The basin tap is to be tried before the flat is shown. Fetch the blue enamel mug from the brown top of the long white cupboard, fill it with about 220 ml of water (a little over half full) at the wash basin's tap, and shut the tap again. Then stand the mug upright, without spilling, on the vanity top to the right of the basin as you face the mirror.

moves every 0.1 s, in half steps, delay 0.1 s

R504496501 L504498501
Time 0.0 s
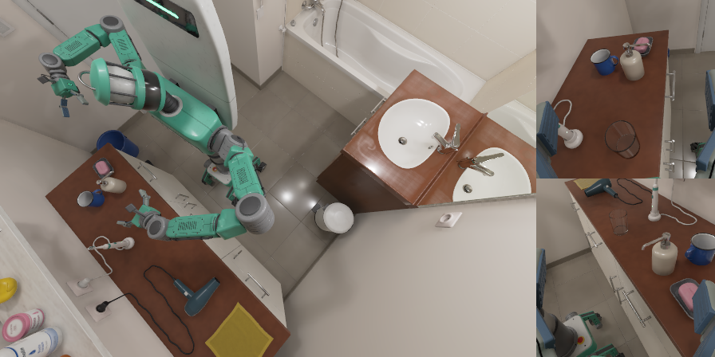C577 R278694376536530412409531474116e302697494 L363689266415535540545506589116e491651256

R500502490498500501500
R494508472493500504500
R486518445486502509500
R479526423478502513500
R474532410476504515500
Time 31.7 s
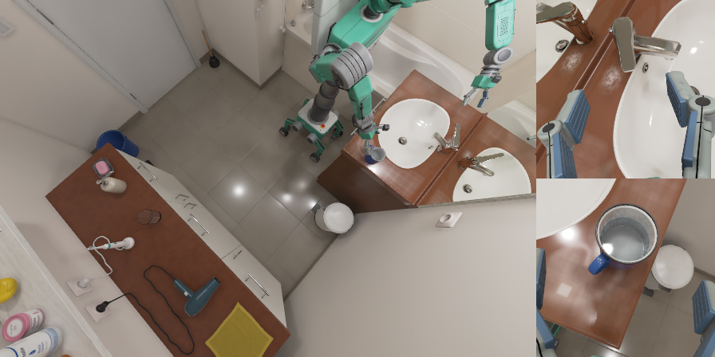C577 R639745352557576469451501413116e565631371 L769732400489562422401500514070e741660511

done
